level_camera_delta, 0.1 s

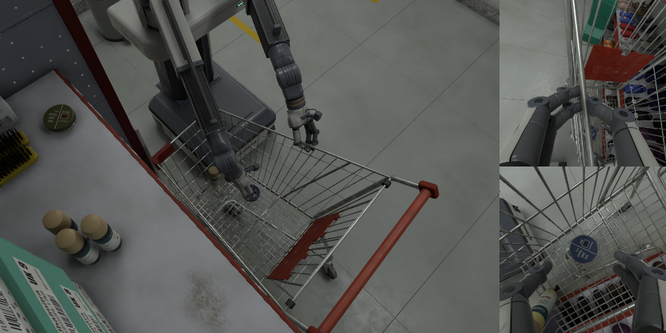R -16 1376 613, 25 96 9, 34 0 -94, 91, tips 0 -54 145, 12 53 147, -12 53 147. L 187 1119 630, 30 77 -56, -69 -23 -69, 0, tips 0 3 144, 12 -8 145, -12 -1 144. Camera 1974, 0 89 45, 100 0 0

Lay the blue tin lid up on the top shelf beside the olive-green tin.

R508528503502501499501t500500500i500500500m500500500 L500499501499501501500t500479487i500520489m500515491
